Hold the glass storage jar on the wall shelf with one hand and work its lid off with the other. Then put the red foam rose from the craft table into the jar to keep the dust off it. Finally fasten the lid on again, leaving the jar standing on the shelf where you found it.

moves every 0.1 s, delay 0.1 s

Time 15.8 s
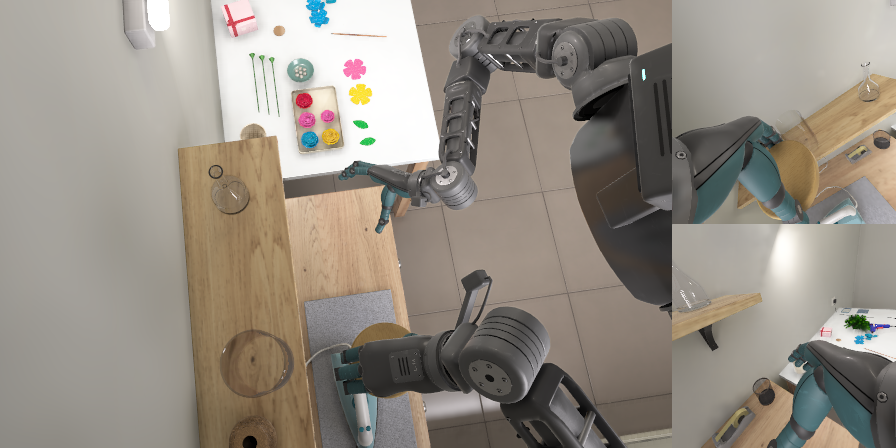C576 R510783338445574461447505585096t515476616i521618616m504619618r487619614e575760420 L514689253500600500599499517093t515509624i521401625m504400625r488405621e600665193

R508532532505502492500e510485522
R506524524503501494500
R504515516502501496500
R502507507
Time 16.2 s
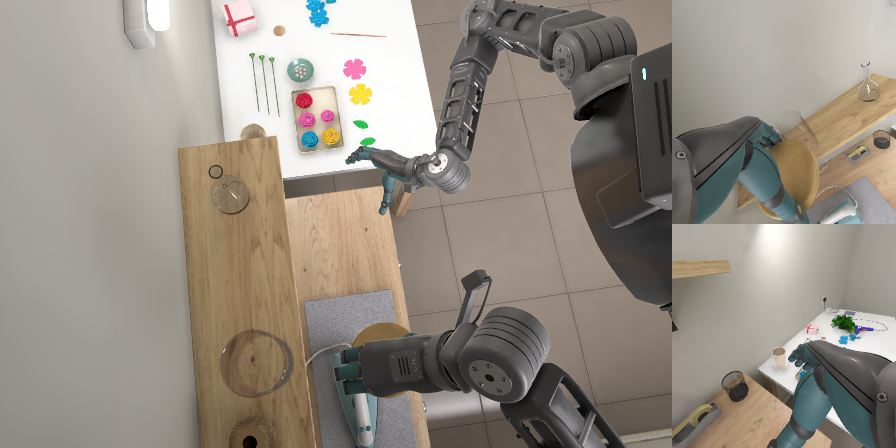C576 R514796352452582468450505586096t515476616i521618616m504619618r487619614e580753430 L514689253500600500599500517093t515509624i521401625m504400625r488405621e600665193

R501502502
hold
hold
Ri500500501m500499500
Rt500503502i498497503m500480502r500491503
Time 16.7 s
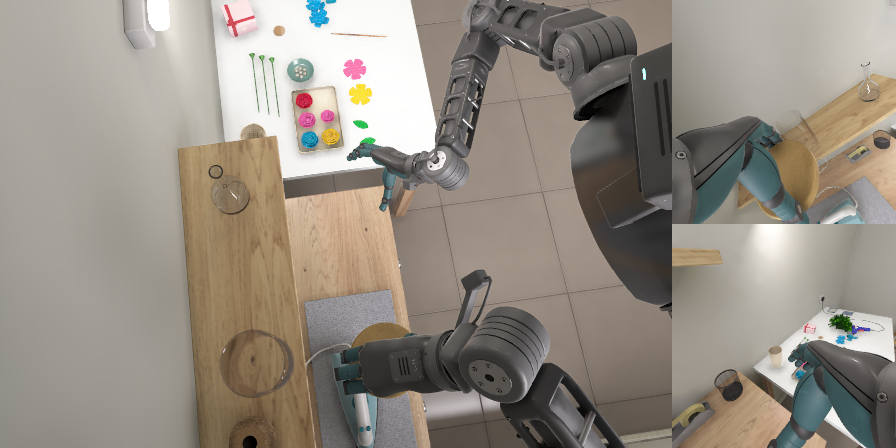C576 R514798354453583469451505587096t515476616i521618616m504619618r487619614e580753431 L514689253500600500599500517093t515509624i521401625m504400625r488405621e600664193

Rt502506505i496492506m500447492r500457502
Rt501510506i495489506m502433470r502428478
Rt500510505i496490504m503448457r502436457
Ri498494502m502476469r504465456
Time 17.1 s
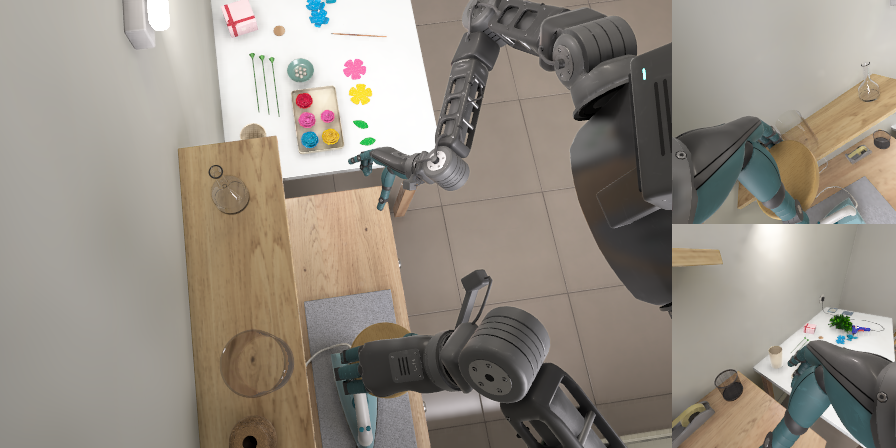C576 R514798353453583469451505587079t516484622i516608623m505550592r488549596e580753431 L514689253500600500599500517093t515509624i521401625m504400625r488405621e600664193

hold
Rm500499493
Rr500499494
Rr500500495
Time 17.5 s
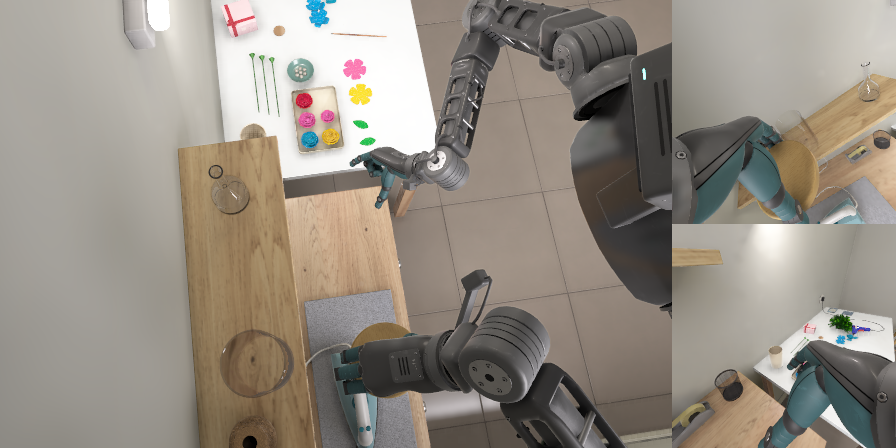C576 R514798353453583469451505587072t515488623i515606623m506544577r490540571e580753431 L514689253500600500599500517093t515509624i521401625m504400625r488405621e600664193

B499495505
B497486513
Lt501449500i498533499m502519499r501507501 B496473524
B494462534
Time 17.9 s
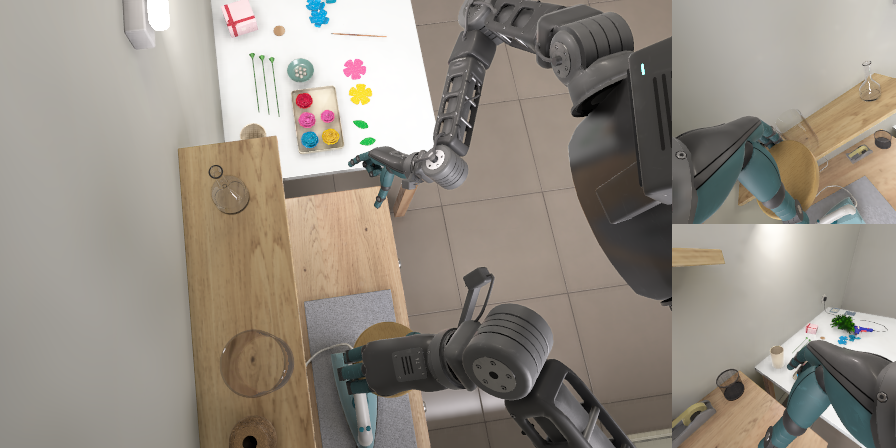C576 R513798354454583468448505586072t515488623i515606623m506544574r490540567e578753432 L516689254501600500598499520093t515509624i521401625m504400625r488405621e602664195

B491452542
L501500501 B488444549
B484439554
B481437557
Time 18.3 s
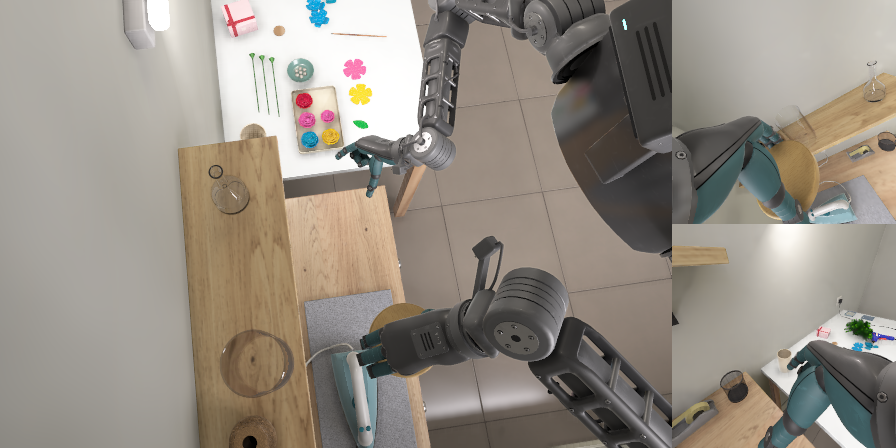C576 R506798360459583462438505578072t515488623i515606623m506544574r490540567e563753444 L522689261500600500595500532094t515510624i521402625m504400625r488405622e613665212

B479437558
B476439557
R500500500 B475443554
B476450549
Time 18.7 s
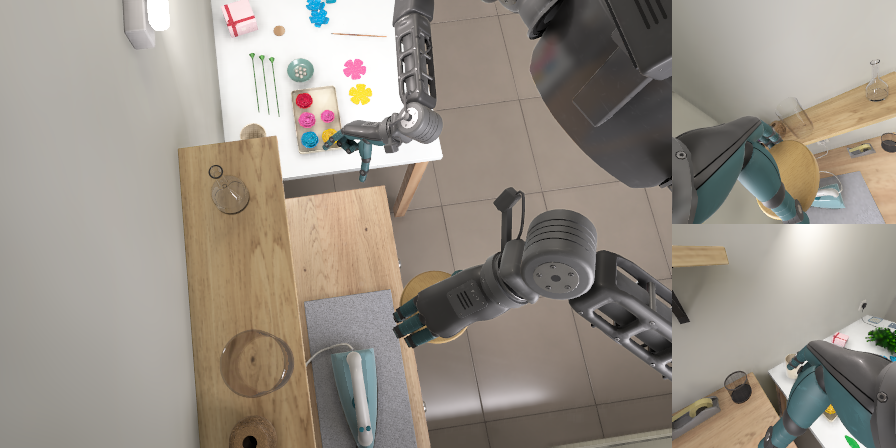C576 R502798368466583456426505567072t515488623i515606623m506544574r490540567e542753460 L534689273500600500588500548094t515510624i521402625m504400625r488405622e631664239

B477459542
B481468533
B486477524
B492488513
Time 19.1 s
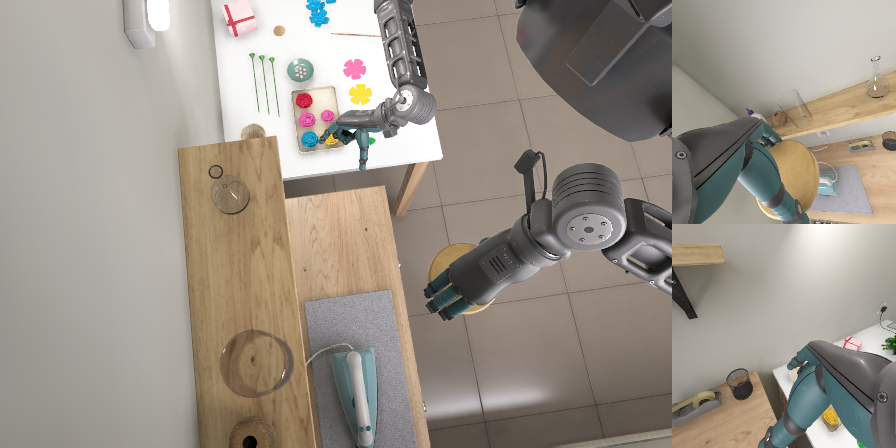C576 R500798372471583452418505557072t515488623i515606623m506544574r490540567e528753470 L543689282500600500582500557094t515510624i521402625m504400625r488405622e645664262

hold
hold
hold
hold
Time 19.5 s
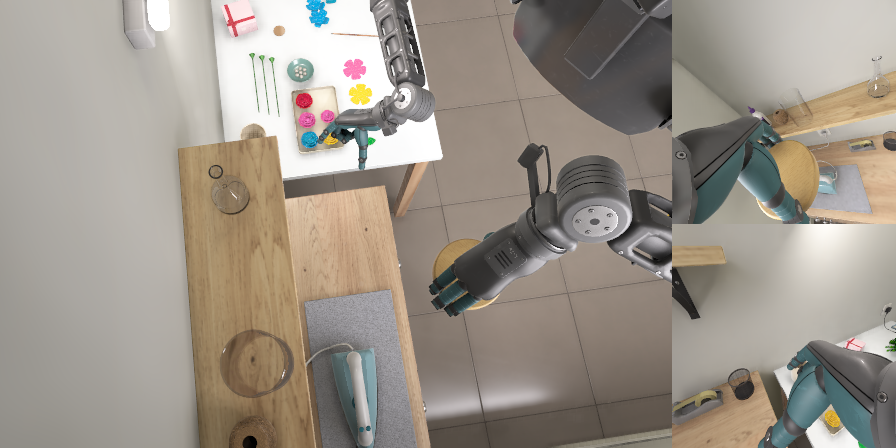C576 R500798372472583451417505556072t515488623i515606623m506544574r490540567e525753471 L544689282500600500581500559094t515510624i521402625m504400625r488405622e647664266

hold
hold
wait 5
R499505505501500499500t500515502i500484502
R498510512503501498500t500517502i500481502
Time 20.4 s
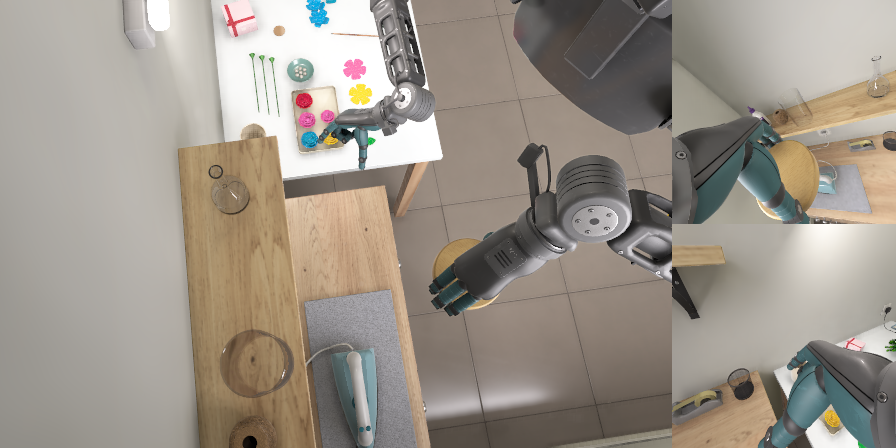C576 R500798373472583451417505556071t515488623i515605624m506544574r490540567e525753471 L544689283500600500581500559094t515510624i521402625m504400625r488405622e647664266

R495519522505501497500t500516501i500484501
R494526530507501495500t500511500i500495500
R492531536509502494500t500504500i500496500
R492534538510502494500t500505500i500495500r500500499
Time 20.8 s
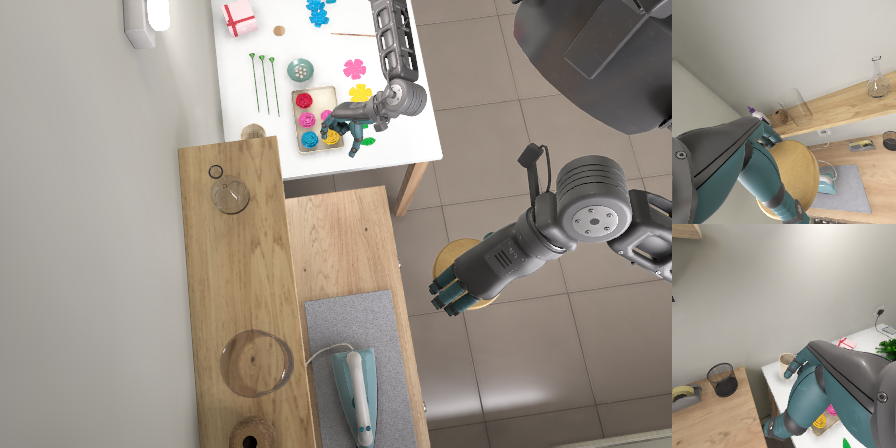C576 R498807383476588459419505558043t515508625i515587625m506544574r490540567e525749476 L544689283500600500581500559094t515510624i521402625m504400625r488405622e647664266

R492535539510502493500t500514499i501484499m500500498r500500498e496484512
R492535539510502493500t500507500i500493500m500500499r500500499e495485510
R491534539510502494500t500498500i500503500m500500501
R492535539510502493500m500500501r500500501
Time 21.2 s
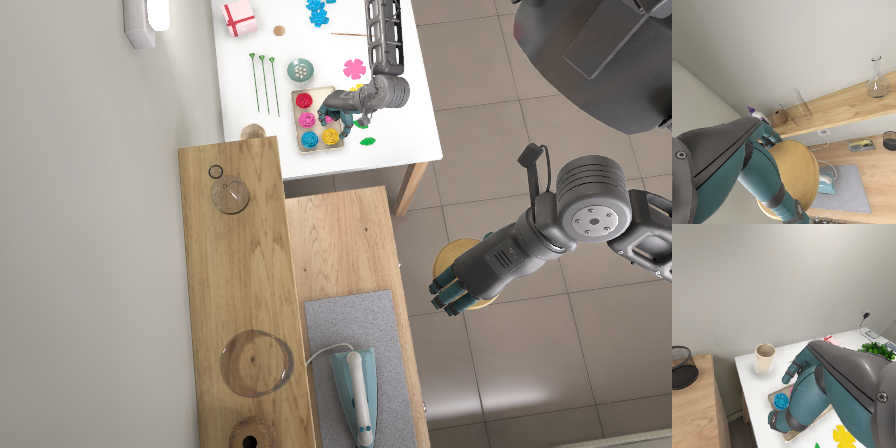C576 R494822400483595473421504561028t515517624i516576625m506544573r490540565e524742481 L544689283500600500581500559094t515510624i521402625m504400625r488405622e647664266

R492535539509502493500
R491534539509502494500
R492535539510502494500
R492536538510502494500
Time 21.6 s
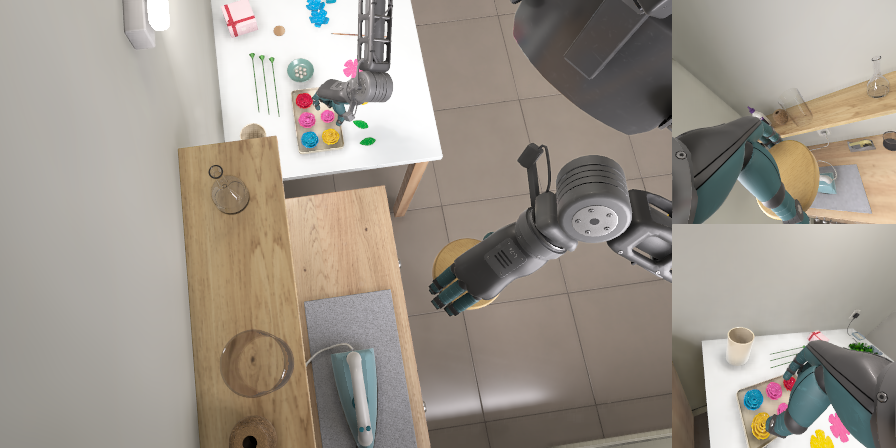C576 R491837418492599487423502564038t515510625i515583625m506544574r490540566e524740483 L544689283500600500581499559094t515510624i521402625m504400625r488405622e647664266

R491537534508502494500
R491538530507502495500e503512492
R491539521
R491538514502500499500
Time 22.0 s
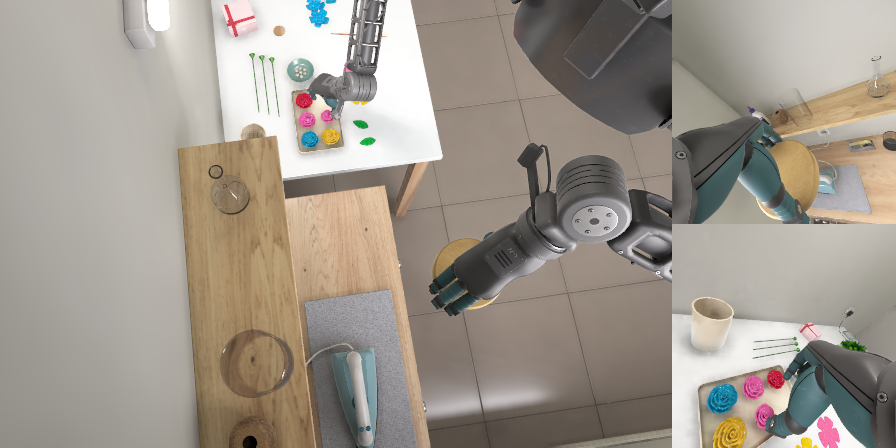C576 R487853432499600499425500566038t515510625i515583625m506544574r490540566e526744481 L544689283500600500581500559094t515510624i521402625m504400625r488405622e647664266

R493531508
R495520505
R497509502
hold
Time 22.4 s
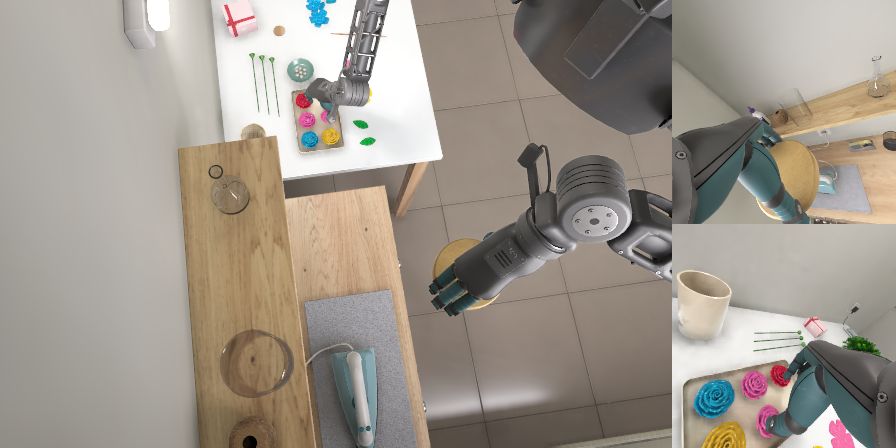C576 R484865436500600499425501566038t515510625i515583625m506544574r490540566e529751477 L544689283500600500581500559094t515510624i521402625m504400625r488405622e647664266

hold
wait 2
R496502504
R491504510500499500500
R485508517500497500500
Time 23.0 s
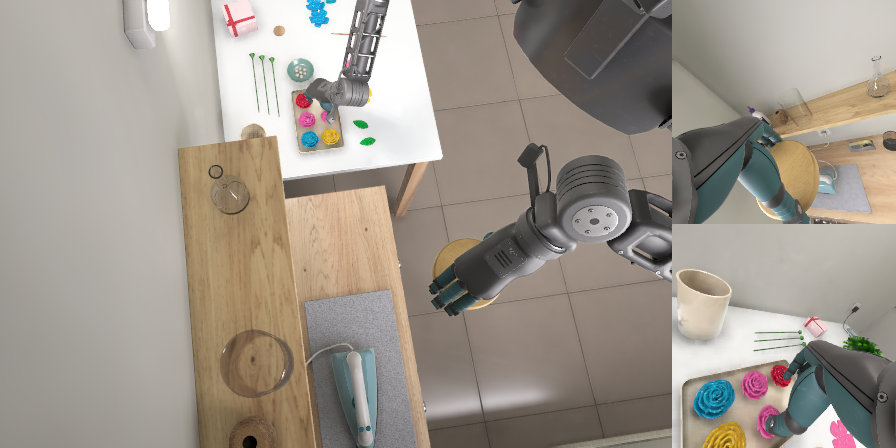C576 R484865436500600499425500566038t515510625i515583625m506544574r490540566e529751476 L544689283500600500581500559094t515510624i521402625m504400625r488405622e647664266

R480511523501496500500
R477513525501495500500
R478514524500496500500
R485516516500497500500
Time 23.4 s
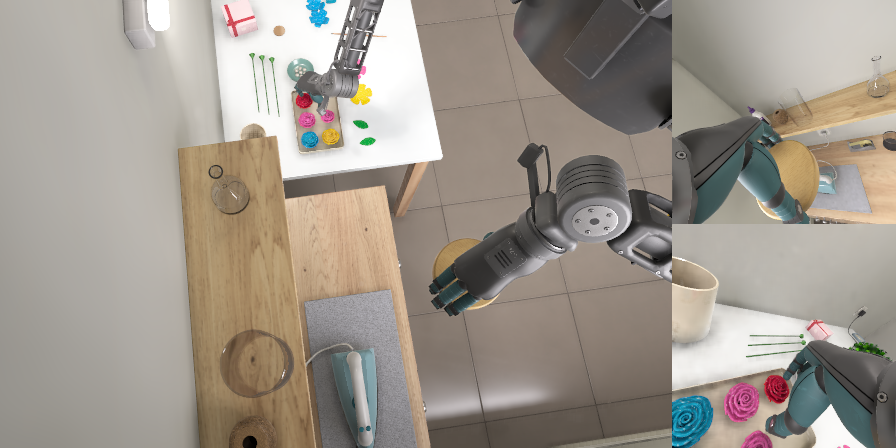C576 R476869445500600500421500562038t515510625i515583625m506544574r490540566e528751476 L544689283500600500581500559094t515510624i521402625m504400625r488405622e647664266

R493518507e500509488
R499517501
R500512500
R501507500
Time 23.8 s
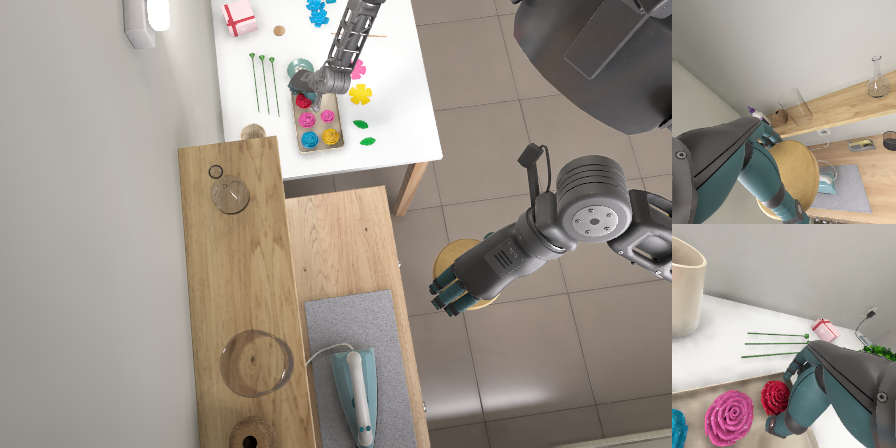C576 R471876449500600500420500560038t515510625i515583625m506544574r490540566e528754472 L544689283500600500581500559094t515510624i521402625m504400625r488405622e647664266

hold
hold
hold
Rt500506500i500495500
hold
